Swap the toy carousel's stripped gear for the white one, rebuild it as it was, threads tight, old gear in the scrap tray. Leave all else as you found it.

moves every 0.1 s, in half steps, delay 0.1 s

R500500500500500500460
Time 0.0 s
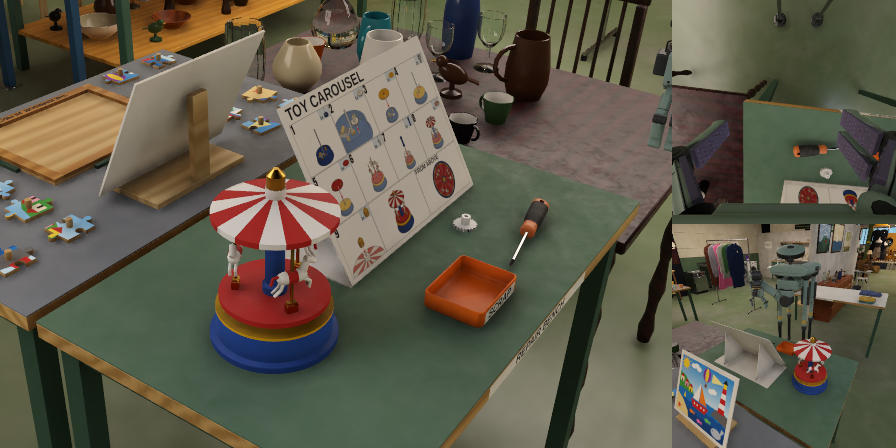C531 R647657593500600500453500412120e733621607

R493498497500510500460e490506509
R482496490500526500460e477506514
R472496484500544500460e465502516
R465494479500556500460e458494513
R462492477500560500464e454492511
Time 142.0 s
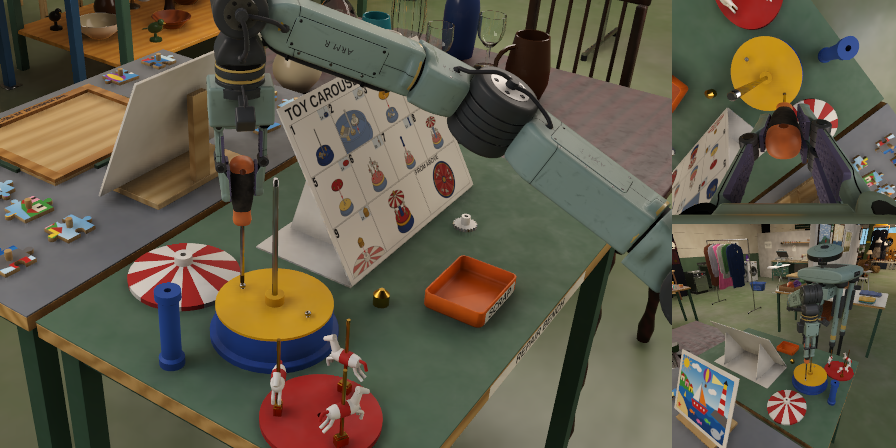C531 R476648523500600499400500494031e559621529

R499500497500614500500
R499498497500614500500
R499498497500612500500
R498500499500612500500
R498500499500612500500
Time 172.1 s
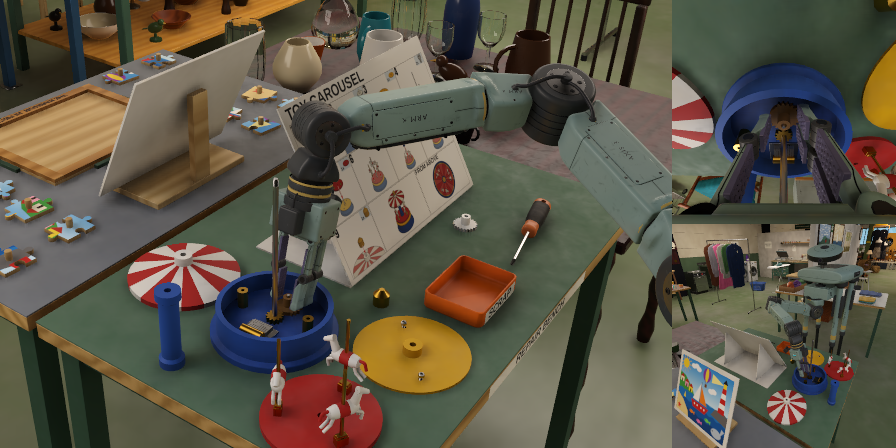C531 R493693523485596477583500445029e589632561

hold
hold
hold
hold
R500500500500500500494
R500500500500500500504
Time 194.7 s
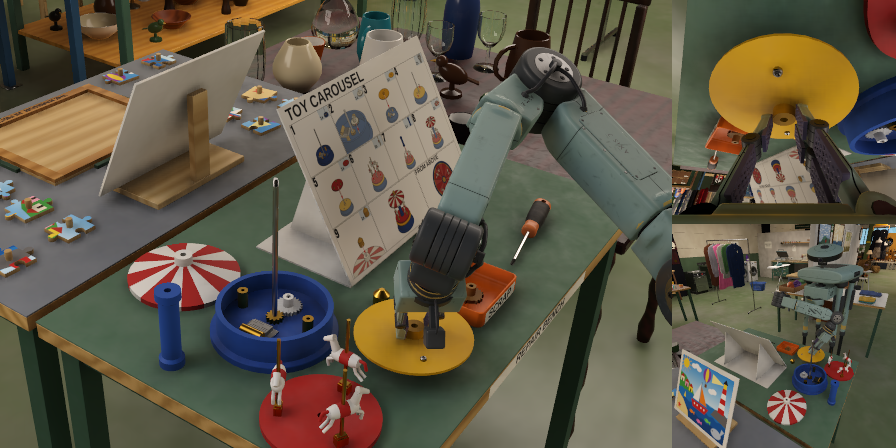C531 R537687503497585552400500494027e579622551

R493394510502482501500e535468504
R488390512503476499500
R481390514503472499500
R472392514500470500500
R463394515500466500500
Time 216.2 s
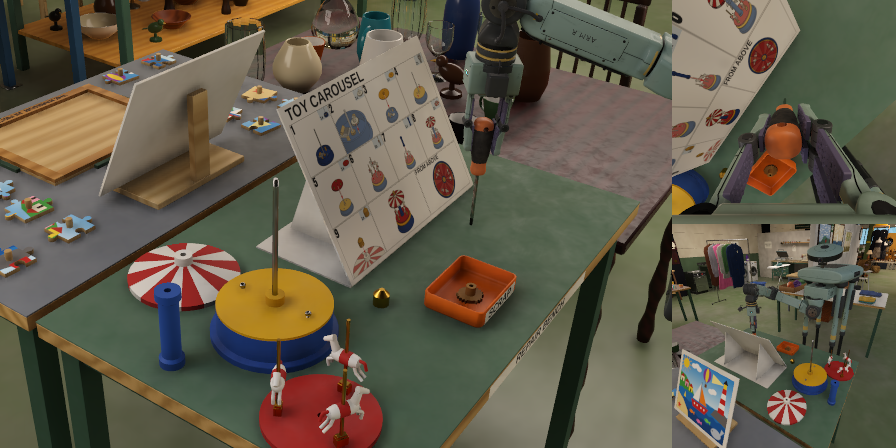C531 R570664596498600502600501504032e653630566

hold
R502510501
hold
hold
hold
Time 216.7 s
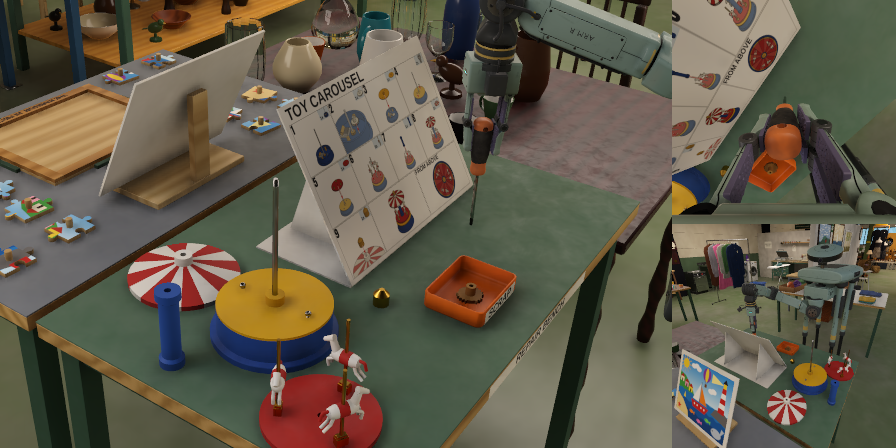C531 R570664596499600501600501504032e652630566

R502490501
R502470501
R500458500
R497462497500496500500
R486474492500486500500
R475484487500472500500
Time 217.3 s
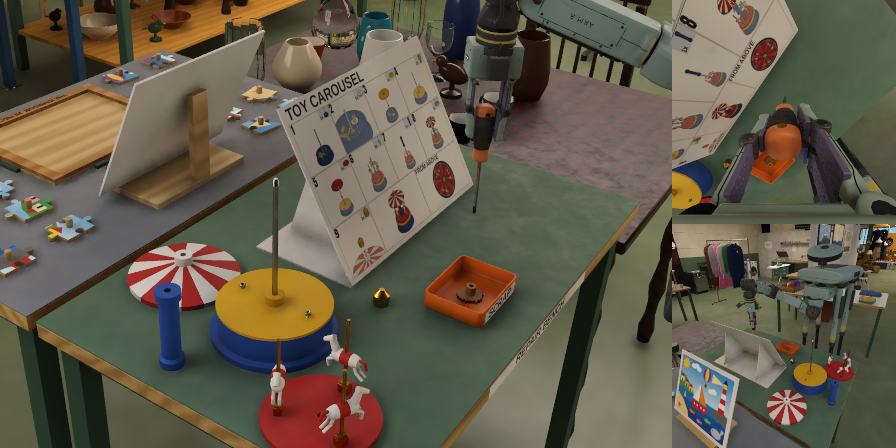C531 R570657595500600500600500505032e650626566

R460488477500454500500
R443484465500438500500
R430482455500422500500e442484504
R422480448500410500500e438476498
R421478441502404501500
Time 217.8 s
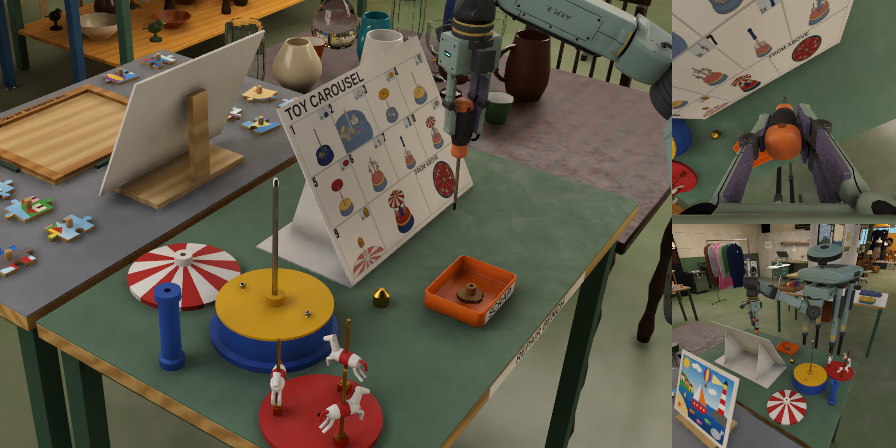C531 R558652588500600499586500552032e639624567

R422478439500402500500
R424476438500402500500
R427474432499400502500
R430472429499402502500
R432470426500400500500e429476477
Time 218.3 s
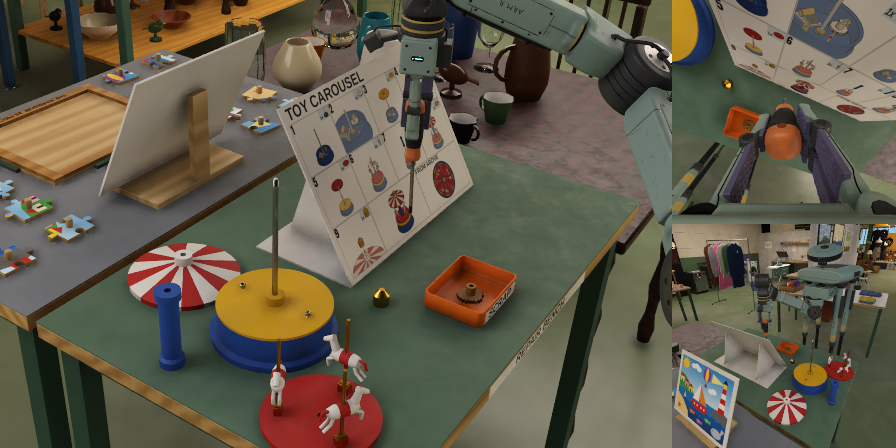C531 R537646571500600500510500599032e618622566

R433474428500404500500e434474472
R432474426499402502500
R427480430499402502500
R424484433500402500500e419492461
R421488436500402500500e421486451
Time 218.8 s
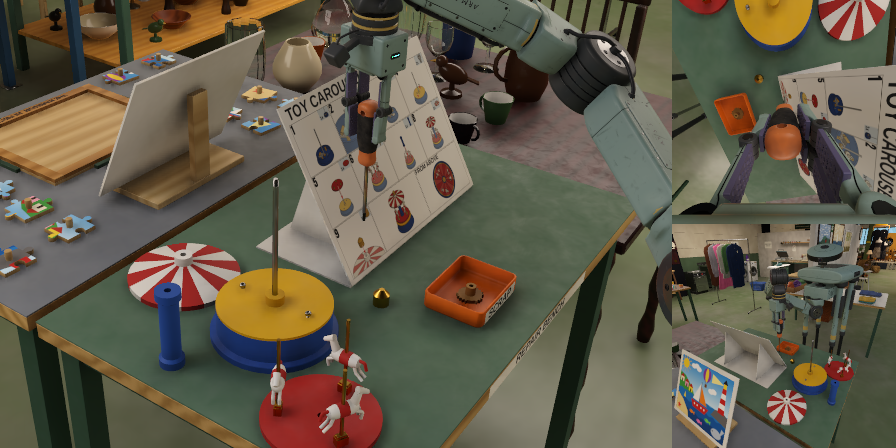C531 R517639551500600500426500567032e597619559

R417492439499402502500e420490447
R415498445499402502500e420496442
R412500446501402503500e418496433
R410504447501404503500e418498422
R412506452501410503500e421500415
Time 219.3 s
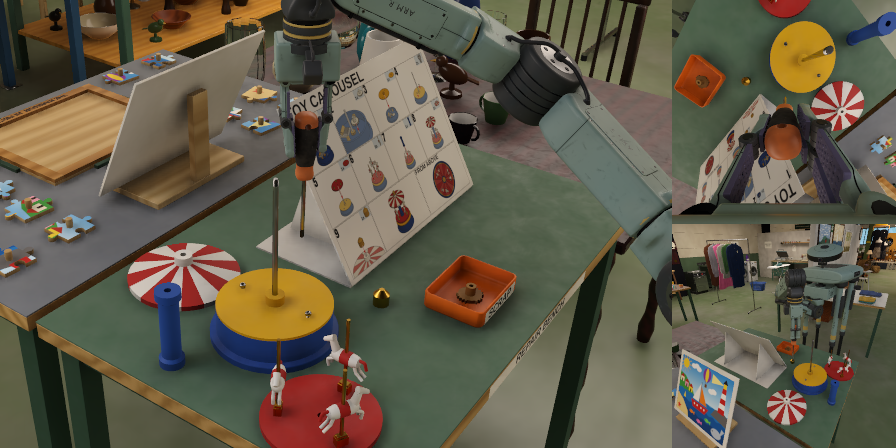C531 R494637535501600499402501480032e574617543

R425508462499422502500e433504417
R441510471501440503500e446506427
R458512480501456503500e462508447
R474514489502474501500e477506467
R487508499502488501500
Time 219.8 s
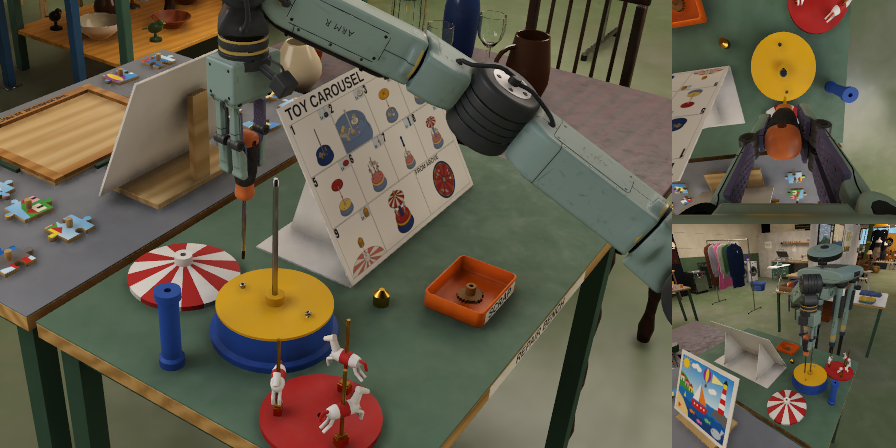C531 R476639524500600499435500424032e557618522

R496502500
hold
hold
R503510499498512499500
R503520499498524499500
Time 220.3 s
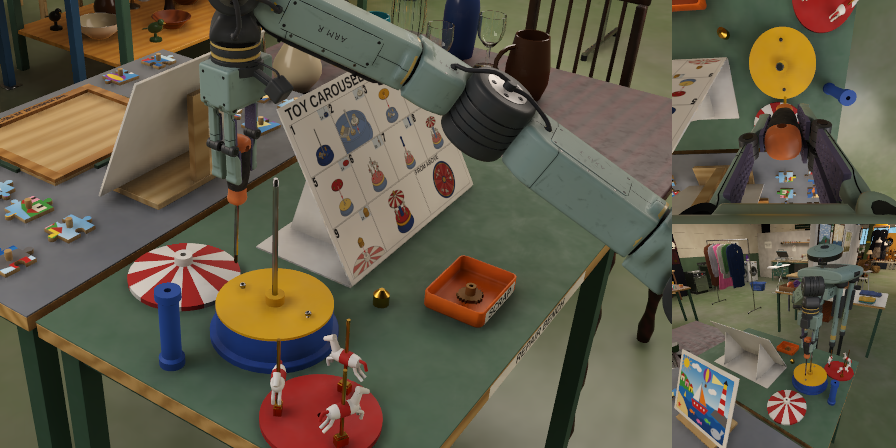C531 R474640524500600500439500421032e556618520

R503524499500528500500
R503526497500524500500
R503524499497514501500
R502522501
R500518500500502500500
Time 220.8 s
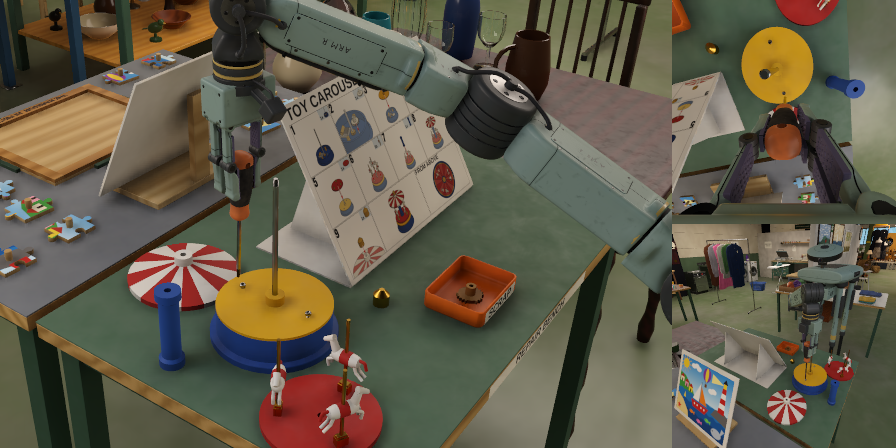C531 R475648524500600499424499435032e559622528

R500514500501508498500
R500508500500546500500
R500504500500590500500
R500500500500610500500
R500500500501614498500
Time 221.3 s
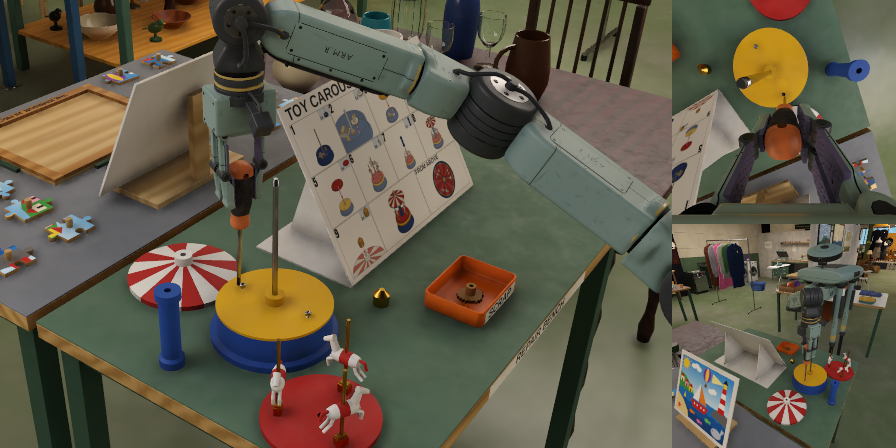C531 R475650523500600499407499464031e559622530

R500500500500612500500
R501498498500612500500
R500498500500612500500
R500498500500612500500
R500500500500614500500
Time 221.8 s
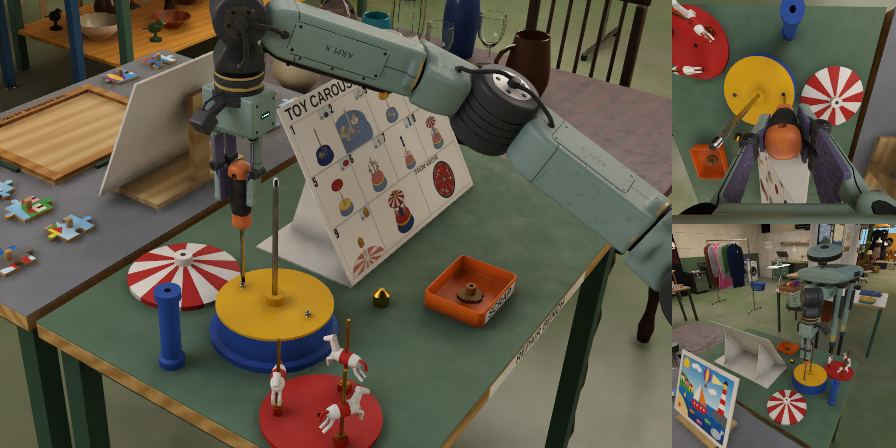C531 R475650524500600500424500565031e560621529

R501500498500612500500
R501500498500614500500
R500498500500614500500
R498498499499612502500
R498500499499612502500
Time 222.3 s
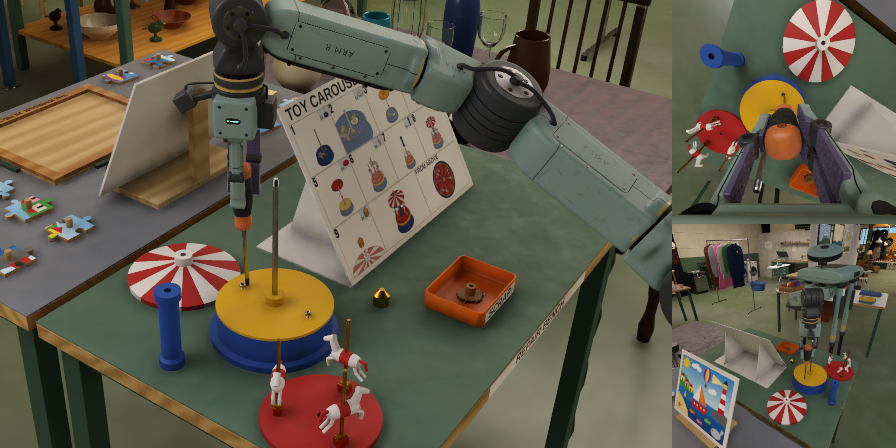C531 R475650524500600501522499598031e560619529

R498500499499614502500
R498500499499614502500
R499500497499610502500
R498500499499614502500
R500498500502614501500
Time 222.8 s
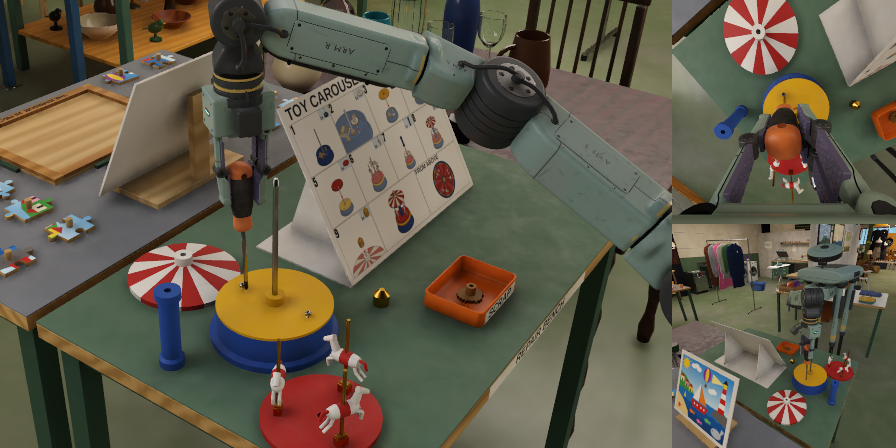C531 R475650523501600500596499529032e561617528

R501498503501612498500
R499500502500614500500
R500500500502604501500
R500494500503564499500
R500488500503516499500
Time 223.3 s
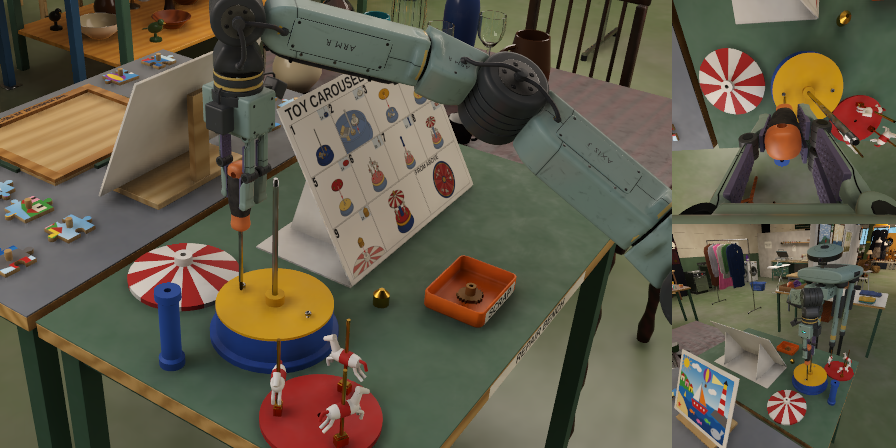C531 R475650523500600500573500431031e561615527

R500490500500456500500
R500496500500410500500
R499500502500392500500
R500500500500388500500
R502500501500388500500
